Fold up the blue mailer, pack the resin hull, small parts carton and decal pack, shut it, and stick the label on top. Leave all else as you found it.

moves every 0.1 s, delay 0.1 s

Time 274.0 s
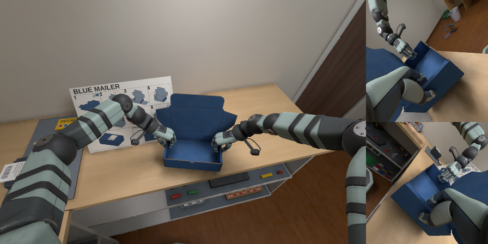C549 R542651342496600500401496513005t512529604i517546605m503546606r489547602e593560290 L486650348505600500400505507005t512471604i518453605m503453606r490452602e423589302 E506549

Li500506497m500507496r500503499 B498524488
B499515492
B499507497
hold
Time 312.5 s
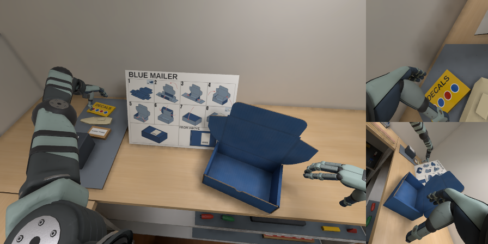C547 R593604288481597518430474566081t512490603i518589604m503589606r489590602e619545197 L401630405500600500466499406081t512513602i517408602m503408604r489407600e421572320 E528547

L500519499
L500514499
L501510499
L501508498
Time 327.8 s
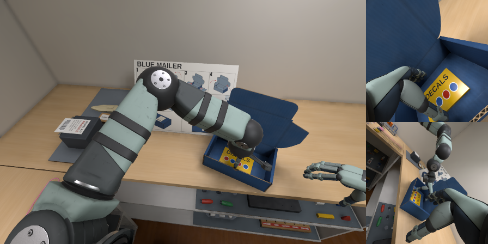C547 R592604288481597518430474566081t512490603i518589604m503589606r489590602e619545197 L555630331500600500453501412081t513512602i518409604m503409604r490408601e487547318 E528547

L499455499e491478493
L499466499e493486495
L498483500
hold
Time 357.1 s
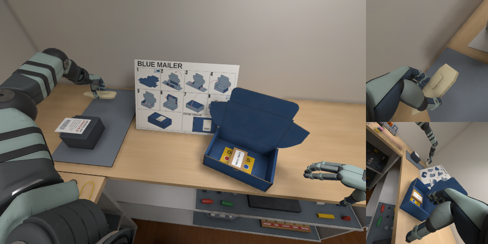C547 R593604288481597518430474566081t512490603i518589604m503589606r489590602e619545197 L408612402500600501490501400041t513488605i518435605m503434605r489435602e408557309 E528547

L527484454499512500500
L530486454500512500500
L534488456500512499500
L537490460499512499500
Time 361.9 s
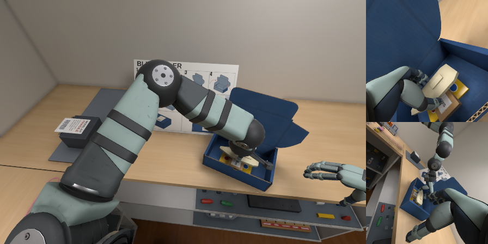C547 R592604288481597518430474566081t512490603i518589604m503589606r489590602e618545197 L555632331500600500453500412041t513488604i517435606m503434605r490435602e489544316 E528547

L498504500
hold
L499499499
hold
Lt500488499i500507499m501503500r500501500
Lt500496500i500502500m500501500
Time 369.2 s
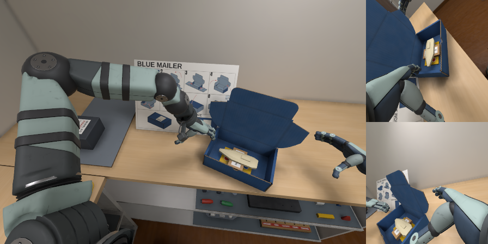C547 R604603313408534520522500598081t512469589i517610590m503611591r489611588e624567212 L513619336480598494406479472081t513531589i517390590m503389591r489389587e436542320 E528547

L499505499
L500510499
L500512500
L499512500
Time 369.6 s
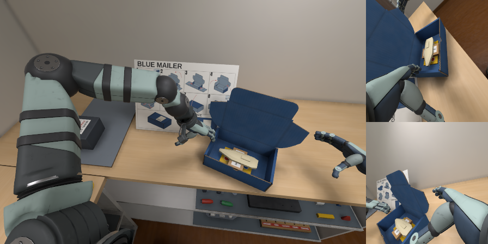C547 R604603314408534520522500598081t512469589i517610590m503611591r489611588e624567212 L513622336480598494406480472081t513531589i517390590m503389591r489389587e436543321 E528547

L499512499
L498513498
R500500500 L497513499
hold
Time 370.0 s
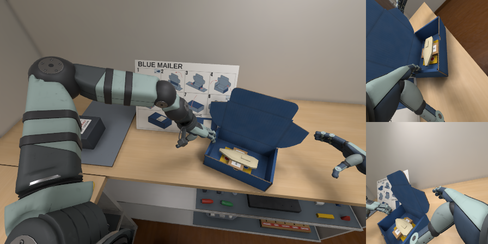C547 R604603314408534520522500598081t512469589i517610590m503611591r489611588e625567213 L514625337484599496406483471081t513531589i517390590m503389589r489389587e437545322 E528547

Lm500500503
Lm500500504
R498500501
R489500506
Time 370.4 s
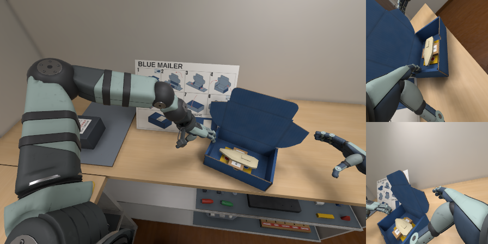C547 R604603314408534520522500598081t512469589i517610590m503611591r489611588e625567214 L514625338485599496405485471081t513531589i517390590m504390589r489389587e435546322 E528547

R479500511 Lm500499504
R474500513 Lm500499504
R475500511500501500500
R482500503500504500500
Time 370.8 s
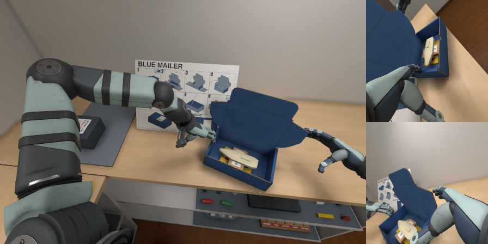C547 R596603318408534520522500598081t512469589i517610590m503611591r489611588e624567216 L514625338486599496405485471081t513531589i517390590m504390590r489389587e435546322 E528547

R488500493500507500500 Lm499499503
R486500482500512500500
R479500476500516500500 Lm498498503
R473500479500519500500i500499500
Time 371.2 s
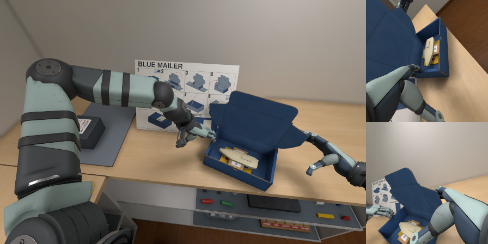C547 R589603314412534533535500594081t512469589i517611590m503611591r489611587e625566210 L514625338486599497405486471081t513531589i517390590m504390591r489389587e435546322 E528547

R469502486500519500500
R466502495500519500500e500508498
R465503502499518500500i500498501e500505516
R465502510499518500500 Lm500503504
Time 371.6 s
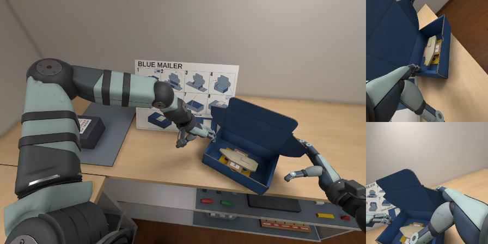C547 R577603310425534557560499580081t512469589i518611589m503611590r489612587e625568202 L514625338486599497405485471081t513531589i517390590m502385590r489389587e435546323 E528547

R466501516500518501500i500498501r501499501 Lm501505504
R467502523500518501500m501498501 L497510500497500506500
R470503525499516501500i500496503 Lm503506504
R478502518499509501500m500496503
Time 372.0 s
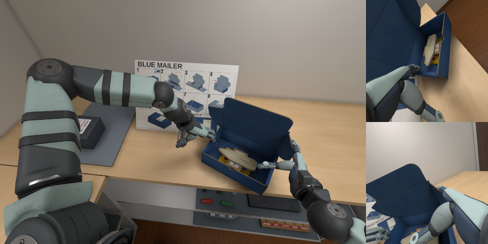C547 R566603317444534576580499560081t512469589i518613587m504614588r490613587e624568219 L514625338486599497406485470081t513531589i517390590m500387590r489389587e435546323 E528547

R488502507500500501500i499495504m500494504r499497502 Lm504504504
R503502494499490501500i499495505m499493505 Lm504504504
R517502484499482501500m498492505r499495504 Lm505504504
R527501479500479501500i499496504r499495503 Lm505504505
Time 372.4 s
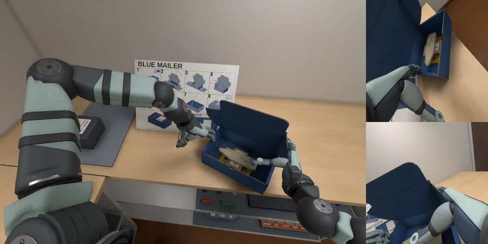C547 R565603317443535575580499561081t512469589i518610590m504612590r490612587e622567225 L514625338486599497406485470081t513531589i517390590m502388590r489389587e435546322 E528547

R533499476500480500500i499497502m499495503 L497507496
R531498477499483497500i499500500m500497501r500501500 L496497497m502508506
R526499481497485494500i500502498m500500499r500502499 L496487499m501510507
R516500488496486490500m500503498 L495480502495499502500m500510506
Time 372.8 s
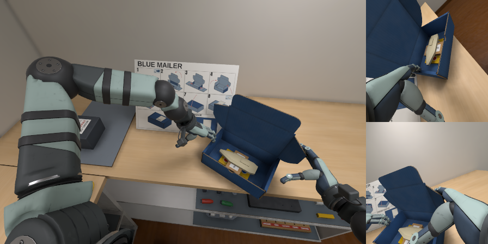C547 R577603307426537557561499580081t512469589i517607592m503606593r489610589e624567200 L513623337483598495406482471081t513531589i517390590m506389592r489389587e435545321 E528547

R509500492495487487500i501502498m500504498 L494477505493497497500m498501500
R506500494495488485500 L491481510490494493500m498496497e483507497
R505500495495489484500i500501499 L489484513488493490500m498495496e480513497
R505501495495488484500 L488486515486492489500e479515497
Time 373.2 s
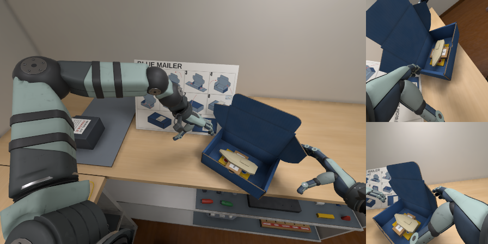C547 R582604303426554540544495590081t512469589i518610590m503610591r489611588e623565194 L511615340490598483407485467081t513531589i517390590m504392593r489389587e431544319 E528547

R505501495495488484500 L488486515486492489500
R505501494495488484500 L489487514487492489500
R505501494495489485500e500492510 L489487514487492488500
R505501494495489485500e499490512 L489487514486491488500
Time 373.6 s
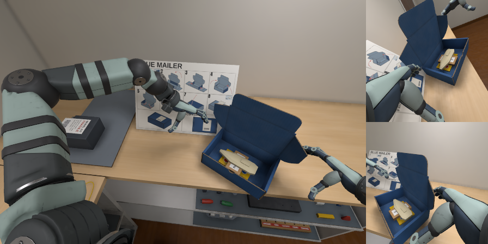C547 R584605300435573522526494596081t512469589i518610590m503610591r489611588e623560197 L507609345509593464409492459081t513531589i517390590m503389591r489389587e423550317 E528547

R505502494495488485500e499487512 L489487514486491489500
R505501494495488484500 L491489513487492489500
R504502494495488484500 L494491512487492488500
R504502494495488484500 L498493512486492488500
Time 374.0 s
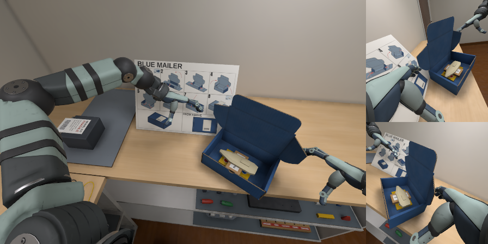C547 R587606297451587507509497600081t512469589i517611589m503610591r489611588e623556201 L504604351529581448414498449081t513531589i517390590m503389591r489389587e418555316 E528547

R504502494495488485500 L502495511486492489500
R504502494495489485500i501499501 L506498510487492489500
R504502493495489485500 L510500509487491488500
R504502493495488484500 L512501509487491488500
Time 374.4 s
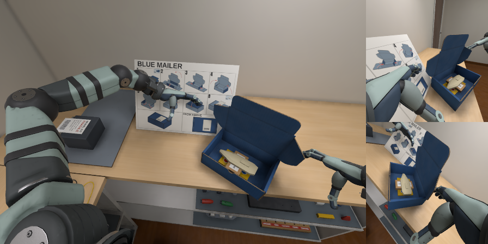C547 R590607295471595494492504600081t512469589i517611589m503610591r489611588e621549206 L506602356548563438420501439081t513531589i517390590m503389591r489389587e417561316 E528547

R504503493495488484500 L513501509486491488500
R504503494495488485500 L513501509486492489500
R502505495495489486500 L513502507488492490500
R495509501496492489500i501499502 L508501504493495493500
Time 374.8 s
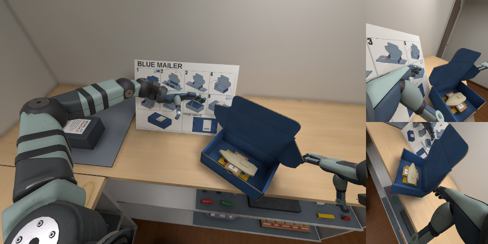C547 R593609292495598483477515596081t512469589i518610589m503610591r489611588e618542212 L513602360564540434428500430081t513531589i517390590m503389591r489389587e418569318 E528547

R487516507498494492500
R479522514499497496500i501499501
R475525518e493507536
R483517513i501500499
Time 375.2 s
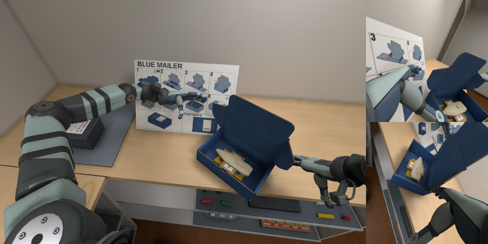C547 R587616296506598480472521594081t512469589i518609591m503610591r489611588e615539222 L514602361568534435431500428081t513531589i517390590m503389591r489389587e418572319 E528547

R493506504
Ri500501499
hold
Ri500501499
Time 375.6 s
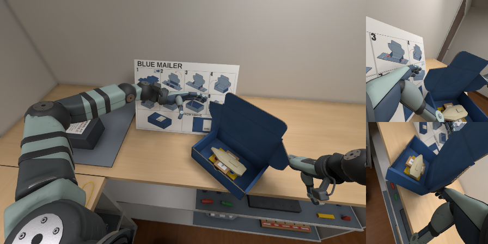C547 R584619299506598480472521594081t512469589i518609590m503610591r489611588e614541227 L514602360568534435431500428081t513531589i517390590m503389591r489389587e418572318 E528547

R500500499500499500500i500501499
L501500499
Ri500501499 L502499498
R500499499
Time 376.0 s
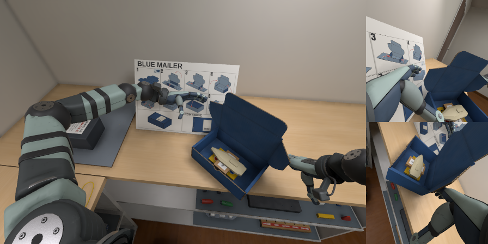C547 R584619299506598480471521593081t512469589i518610590m503610591r489611588e614541227 L514602360568534435431500428081t513531589i517390590m503389591r489389587e418572318 E528547

hold
hold
R510498494 L490498489509500505500t500497503i500504503m500504503r500503503
R520497490500501501500 L482497479519501511500t500493506i500507506m500507506r500506506
R522495491501503506500 L481497475524502513500t500490509i500510508m500510508r500509508
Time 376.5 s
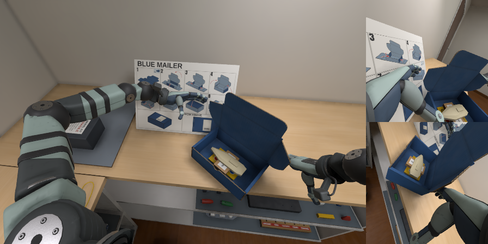C547 R585619298506598480471521593081t512469589i518610589m503610591r489611588e615541226 L513602359567539436431501428081t513531589i517391590m503390592r489390588e416570317 E528547

R519493497501505513500i500500501 L488500477524502514500t500490508i500511508m500511508r500511508
R516493504501508519500 L496505483523502514500i500511507m500512507r500512507
R513492508502510523500 L503507487523502514500t500495502i500511506m500512506r500512507
R511492509502510525500 L505508487523502514500t500495502i500511505m500512504r500511505
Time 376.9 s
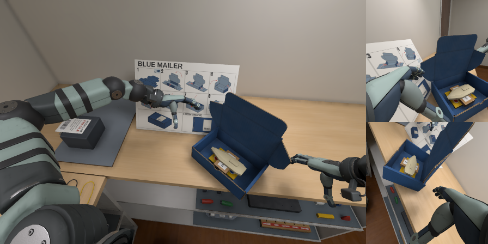C547 R593617297488598481475515596081t512469589i518611590m503610591r489611588e619545219 L507603351555571455428512432081t513520599i517403600m503403601r489402598e408565311 E528547

R511491508502511526500 L506508486524502514500t500494503i500505503m500505502r500504502e501498501
R511490508502511526500 L508510487523502513500t500493504i500503502m500503501r500504501e505496504
R512490509502511526500 L510513489521501512500t500493503i500502501m500502500r500503500e509494507
R512490512502511526500 L515516492519501510500i500503501e517494512
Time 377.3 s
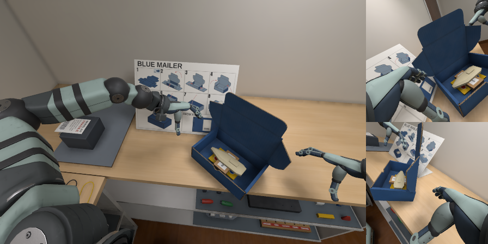C547 R596613301451586489487505599081t512469589i518610590m503610591r489611588e622554214 L509608347538591482423520439081t513514602i517411604m503412605r489411602e408563311 E528547

R512490514502510526500 L518520495517501510500t500496502
R513489516502510525500 L520523497515501509500t500491502i500505501m500503500
R514488518502511525500 L520523498513501508500t500498501i500499500m499500500
R513488519502511525500 L513514498508501504500m500499500
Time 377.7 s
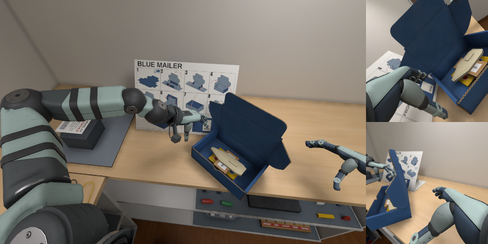C547 R601608308422562501501500600081t512469589i518610590m503610591r489611588e623563214 L516617346524597506419523446079t512507604i517417606m504415605r489414602e416560317 E528547

R512489517502510524500
R506492510502507515500
R501496503501503506500 L498499499500500500500
hold
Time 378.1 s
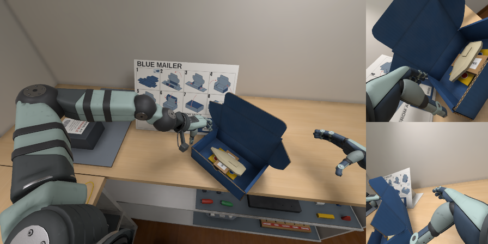C547 R606603315407535514515500599081t512469589i518610590m503610591r489611588e623572216 L519620346520597512418524448079t513506605i517415606m503414605r489414602e421560319 E528547

hold
hold
hold
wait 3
L500506501
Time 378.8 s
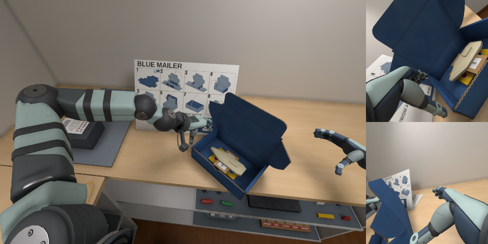C547 R606603315407534515515500599081t512469589i518610590m503610591r489611588e624572216 L519620346520597512418523448079t513507604i517415606m503414605r489414602e421560319 E528547

L502512502
L502513502
L501511501
L500510500
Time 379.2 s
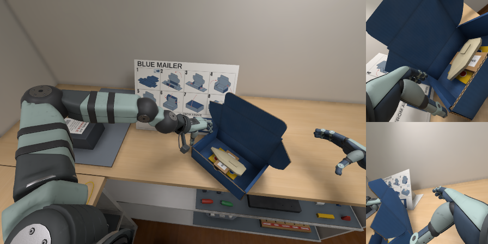C547 R606603315407534515515500599081t512469589i518610590m503610591r489611588e624572216 L520624346520597512418523448079t513507604i517415606m503414605r489414602e422562320 E528547

L500509499
L499506499
hold
Lm500501501
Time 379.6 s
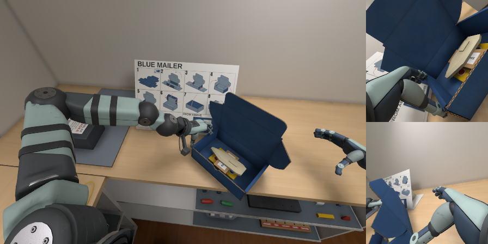C547 R606602316407534515515500599081t512469589i518610590m503610591r489611588e624572216 L521627347521597513418525449080t513507604i517414605m503413605r489414602e423563321 E528547

Lm500502501
L499504498i500501500
L502504496499497502500
L504504494499493502500
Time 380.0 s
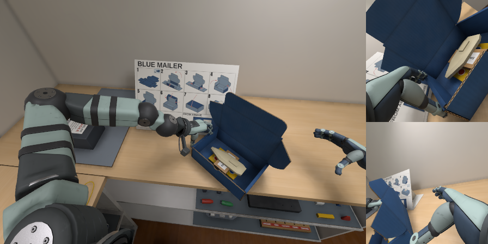C547 R606603316407534515515500599081t512469589i518610590m503610591r489611588e624572217 L521627347521597514418525448080t513507604i517415606m503413605r489414602e423563321 E528547

L505505492499491502500i501499499
L505505491498490502500t502500500i500498498
L506505491498491502500i500498498m501502502
L506505492498491502500t504501500i500497497m501503502
